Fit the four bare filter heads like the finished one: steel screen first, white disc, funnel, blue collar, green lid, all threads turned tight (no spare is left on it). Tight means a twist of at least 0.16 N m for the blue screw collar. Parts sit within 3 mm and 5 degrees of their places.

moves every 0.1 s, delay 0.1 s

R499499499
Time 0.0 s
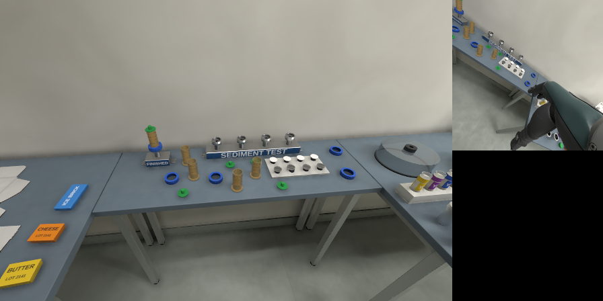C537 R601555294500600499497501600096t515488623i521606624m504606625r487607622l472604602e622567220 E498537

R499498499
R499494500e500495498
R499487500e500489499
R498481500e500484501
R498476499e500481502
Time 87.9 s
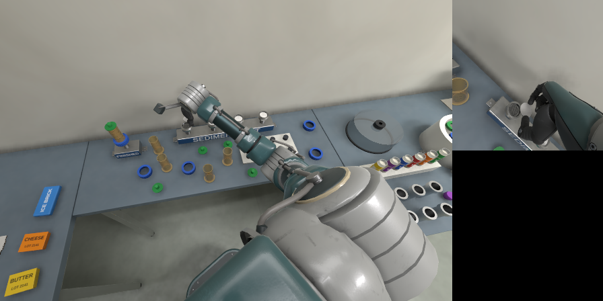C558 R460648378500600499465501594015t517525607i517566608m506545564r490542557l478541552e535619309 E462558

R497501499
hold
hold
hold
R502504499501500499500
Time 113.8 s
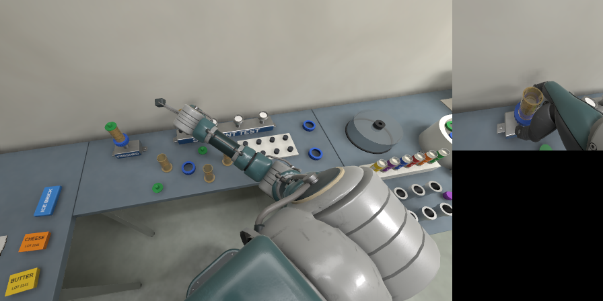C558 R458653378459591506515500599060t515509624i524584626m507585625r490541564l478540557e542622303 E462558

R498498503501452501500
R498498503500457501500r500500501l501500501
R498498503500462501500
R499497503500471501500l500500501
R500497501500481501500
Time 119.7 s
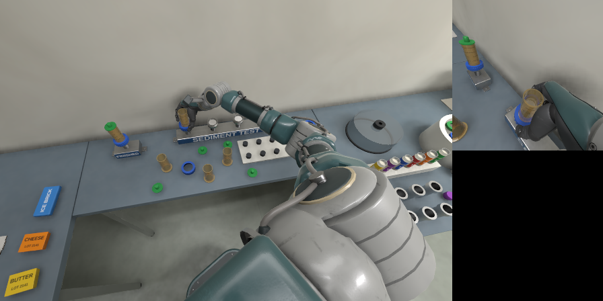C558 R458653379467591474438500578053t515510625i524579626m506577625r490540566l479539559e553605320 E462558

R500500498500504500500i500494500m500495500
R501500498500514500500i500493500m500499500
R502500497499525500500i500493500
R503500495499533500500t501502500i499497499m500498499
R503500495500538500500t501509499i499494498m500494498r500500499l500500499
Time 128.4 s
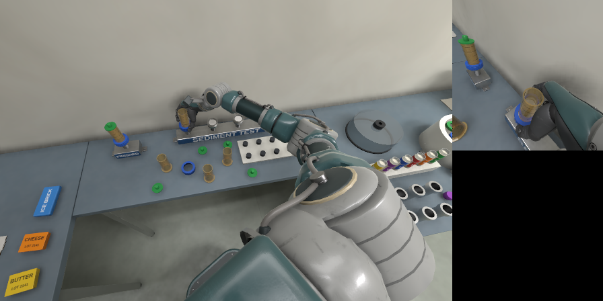C558 R458654379467591474438500578053t515512625i524579626m507579626r490540566l479539559e553603321 E462558

R500499499500502500500i500495500m500494500
R501499499500511500500i500495500m500494500
R502500497500521500500i500494500m500499499
R503500496500530500500i500494500
R502500495500536500500t501504500i500498500m499496499
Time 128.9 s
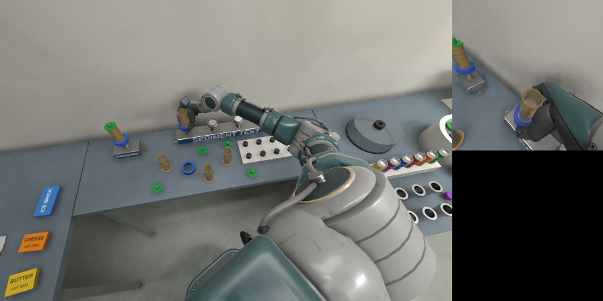C558 R458653379462591481455500590049t515510625i524573626m507575626r490540566l479539559e555606317 E462558

R502500496499541500500t501511499i499495498m499491498r500501498l500500499
R503500496499549499500t501517498i499492497m499488497r500500497l501500497
R503500495499557499500t501517498i499490498m500488497e449534473
R502500494500561499500t500517498r500500497l501501497e435527477
R501500495499563499500r500500497e424515484
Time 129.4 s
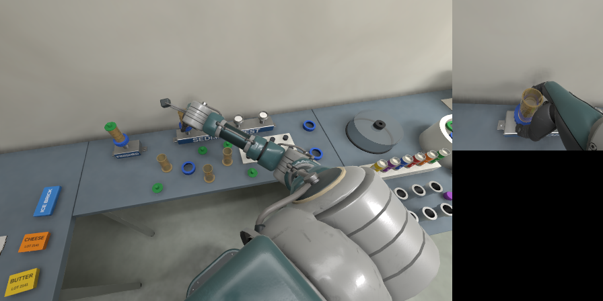C558 R459653379460590516538501592046t516512624i525572625m507574626r491540563l479539556e536623304 E462558

R500500495499563499500i498492498r500500497l500500498e417501491
R498499495499561499500r500500497l500500498e417487498
R497499496499552499500
R497499497499541500500t500519498r500501497l500501498
R498499498500527500500
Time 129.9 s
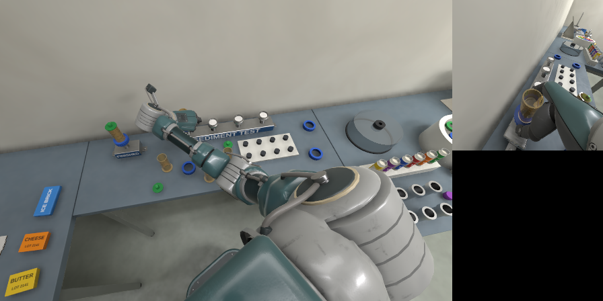C558 R460653379494591542599500515046t515511624i524571625m507573626r491540559l479540553e499617303 E462558

R499499498500515500500
R499499498500507500500r499501499l500501499
hold
hold
R499499499500499500500t501514499i499494499m499492498r500501499
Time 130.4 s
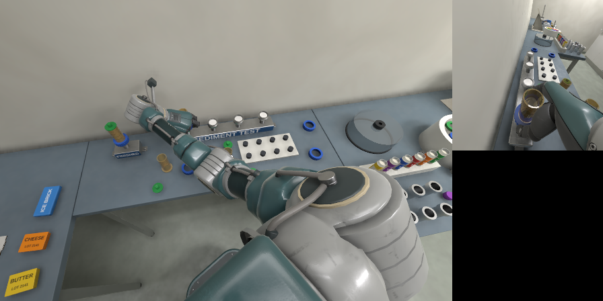C558 R460653379503590543600500494046t514512625i524571625m507574626r490541557l478541551e493613304 E462558

R500499499500497500500t500505500i500498500m500497500
R501499499500487500500t500499500i500501500m501500500r500499500
R502500499500475500500t500499500m501501500r500499501
R503500500501459500500t500498500i500501500m500501500e554525495
R503500501501446500500t500498500i500502500m500502500
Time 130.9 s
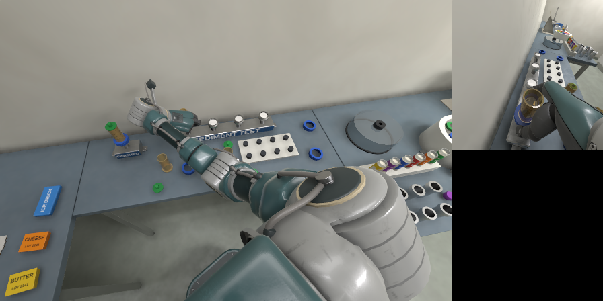C558 R460653379492591541598500519049t514510625i524573625m507576626r490541557l478541551e507621302 E462558

R503500501501440500500t500496500i500505500m500505500r500500501l500499501
R502499501501439500500i500508500m500506499r500500502l500499504e581500508
R500499501501439501500t500501500r500501504l500499503
R499499502501439501500t500504500r500500504l501498503e569474524
R498498502501445501500t500505500l501498503
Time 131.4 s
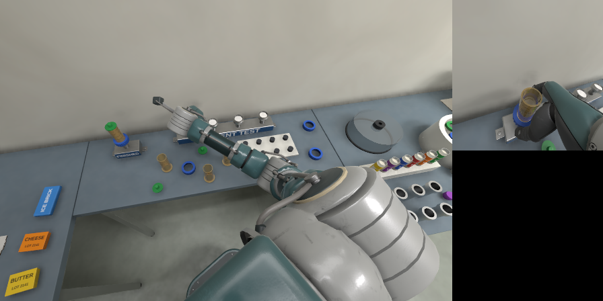C558 R459654379460591512530500596059t515507625i524581625m507582625r490541560l478540555e545619307 E462558

R498498502501452501500r500500502l501499503
R497498502500457501500r500500502
R498498503500462501500r500500502l500500502
R499497504500468501500r500500502
R499497503500478501500r500500502
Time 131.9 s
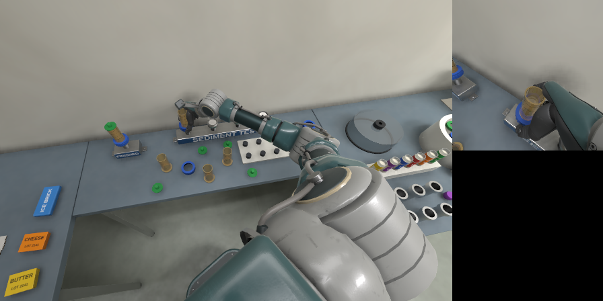C558 R458654378464591479451501587056t515511625i524582625m507582625r490541564l479538558e555603320 E462558

R499497501501488501500l500501501
Rr500499501
R500499500500499500500t500501500
hold
hold
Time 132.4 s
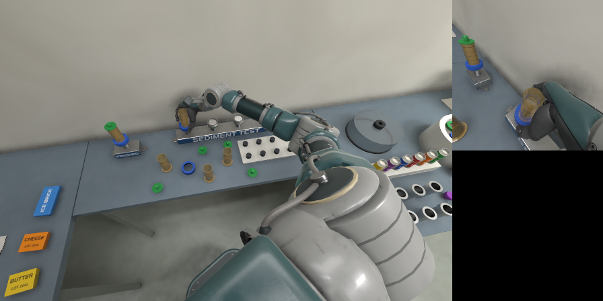C558 R458654379467591474438500578056t515511625i524582625m507582625r490540566l479539560e554602322 E462558

Rt500500499i500496500m500496500
R500499498500501500500i500495500m500495500
Ri500495500m500495500
R500499498500502500500i500495500m500495500
R501499498500511500500t500500501i500495500m500495500
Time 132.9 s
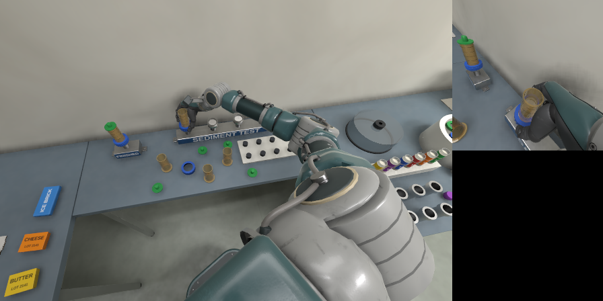C558 R458654379467591474439500579052t515510624i524577625m507577625r490540566l479539560e554602321 E462558

R502500497500521500500i500495500m500495500
R502500496500530500500i500495500m499500500
R502500496500535500500t500508500i499497500m499497499
R503500496499539499500t501514499i499494499m499493498r500500497l500500497
R503500496499547499500t501519497i498491498m500490497l501500497
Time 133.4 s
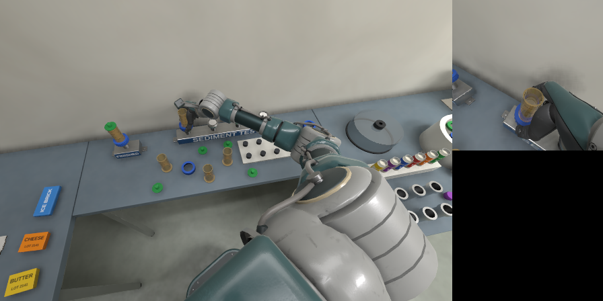C558 R458653379458590492480500598048t515512625i524573626m506576626r490540566l479539559e553611313 E462558

R503500496499556500500r500500497
R502499495500561500500t500518497i498489497m500488497r500500497l501501498e436529476
R501499495499563499500r500500497l501500498e425517484
R500499495499563499500t500519497r500500497l500500498e417503491
R499499496499562499500i499491498m499491498r500500497l500500498e416490497
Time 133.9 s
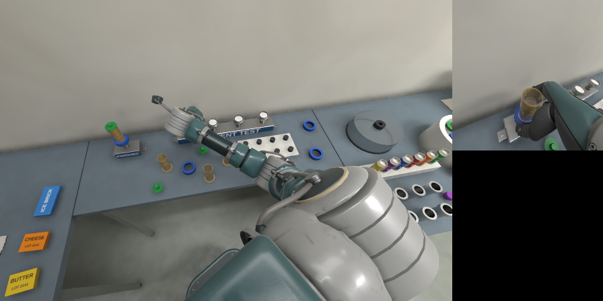C558 R460653379470590531573501568046t516512624i524572625m507574625r490540561l479540555e521623303 E462558

R498499496499553499500e427480502
R498499497499542499500r500501498l500501498
R499499498499528500500
R499499498500516500500
R499499498500507500500r499501499l500501499
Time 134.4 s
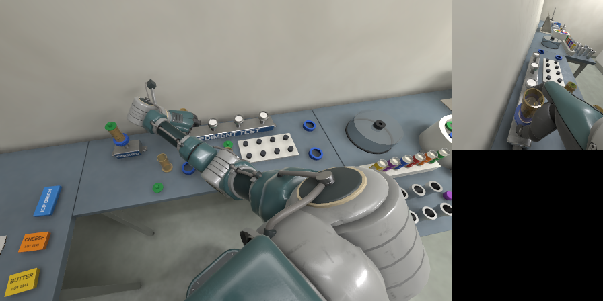C558 R461653379501591542600500498046t514512624i524571625m506574625r491541558l479541552e496614305 E462558

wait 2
Rr500501499l500500499
hold
Rt501512499i499495500m500494499
R500499498t500502500i500499500m500499500r500500501l500500501
R500499498500495500500t500499500i500501500m500501500r500499501
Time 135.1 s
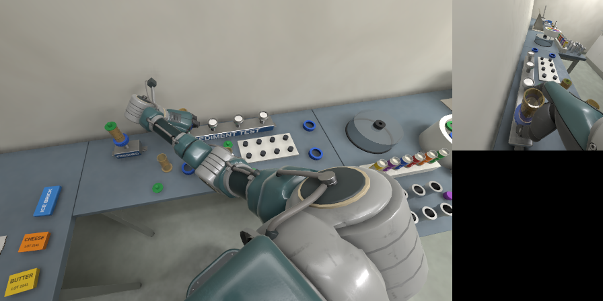C558 R460653379502591542600500494047t515511624i524572626m506575626r490542556l478541551e494613305 E462558

R501499499500484500500t500498500m500501500
R502499500501470501500t500498500i500501500m500502500
R503499500501455501500t500497500i500502500m500502500e561524496
R504500500501444500500t500497500i500504500m500504500
R503500501501439500500t500499500
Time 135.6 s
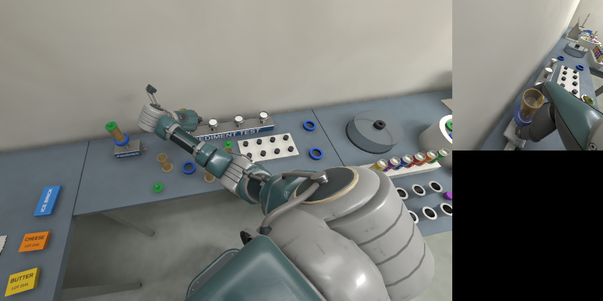C558 R460653379477591535585500553054t515508624i524575625m506578626r490541557l478542552e518623303 E462558

R501499501501439500500t500502500i500506500m500504500r500500502l501499502e579495511
R499499502501439500500t500503500r500498503l501498503
R498499502501441501500t500503500r500499506l500499502
R498498502501447501500t500502500l501498503e548465527
R498498502501453501500l501498503
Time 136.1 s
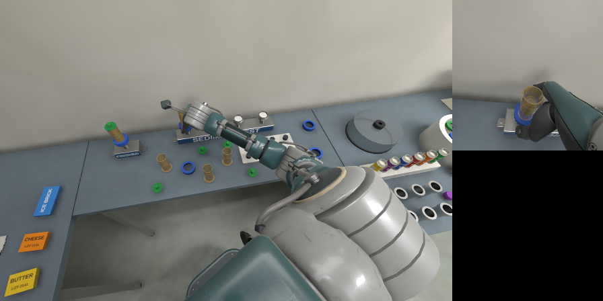C558 R458654378459591498495500600056t515510624i524581625m506582626r490540563l478539555e551614311 E462558

R498498503500458501500t500501500r500500502
R498498503500463501500r500500502l500500502
R499497503500472501500
R499497502500482501500
R499498501500490501500r500500501l500501501
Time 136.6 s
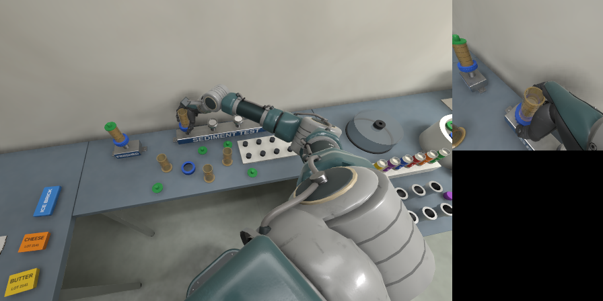C558 R458654378466591475440500580056t515511624i524581625m506582626r490540565l479538558e555601322 E462558

hold
Rt500501500
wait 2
R500499499501501500500t500500499i499495500m500494500
Rt499500500
R500499499500501500500t500501500i500495500m500494499
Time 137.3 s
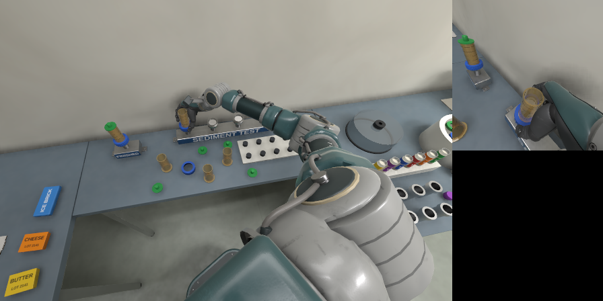C558 R458654379467591474438500579053t515511624i524579626m506579626r490540566l479539559e554601322 E462558

R500499499500502500500i500495500m500494500
R501499498500511500500t500501500i500495500m500495500
R502500497500521500500i500495500m501500500
R502500496499530500500t500501500i500498500m500501499
R502500496499535500500t501507500i500497499m500494498r500500499
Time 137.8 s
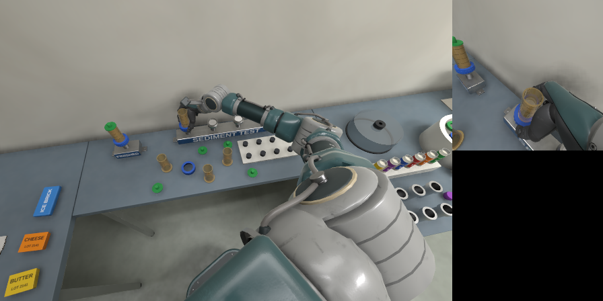C558 R458654379462591481456500590049t515510624i524573626m507576626r490540566l479539559e556604319 E462558

R502500496500539500500t501514499i499493499m499491498r500500497l500500498
R503500496500547499500t501518498i499490498m499488497l501500497
R503500495499556499500r500500497
R502500495499561500500m500489497r500500497l501501498e436530477
R501499495499562500500t499517498r500500497l501501498e426517484
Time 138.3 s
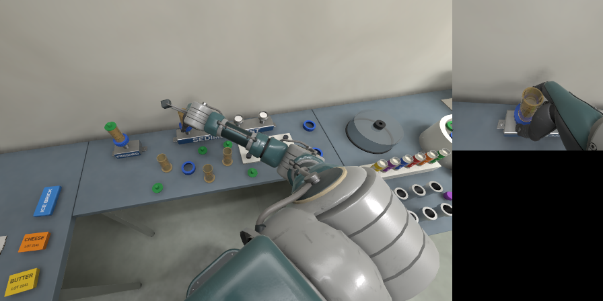C558 R459654379460590515536500593046t516513624i525572626m506575625r490540563l479539556e538621306 E462558

R500499496499562499500r500500497l500500498e418504491
R499499496499562499500i498492498r500500497l500500498e415491497
R498499497499554499500
R498499497499542499500i499494499m500492498r500501498l500501498
R499499498500528500500
